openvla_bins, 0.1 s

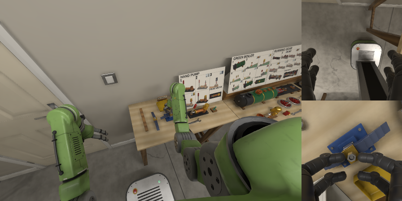R 165 91 863, 0 64 77, -96 -21 17, 19, tips 19 -18 131, 18 18 130, -18 17 130, -18 -18 130. L -322 221 595, 0 64 77, 95 -23 19, 126, tips 18 74 147, 18 -74 147, -18 -74 147, -18 74 147. Base. Camera 772, 0 -64 -77

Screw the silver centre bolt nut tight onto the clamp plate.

125 129 128 128 100 94 39 128 128 128 128 128 128 128 128 128 128 128 128 128 128 128 128 128 128 255 128 128 128 128 128 128 128 128 128 128 128 128 128 128 128
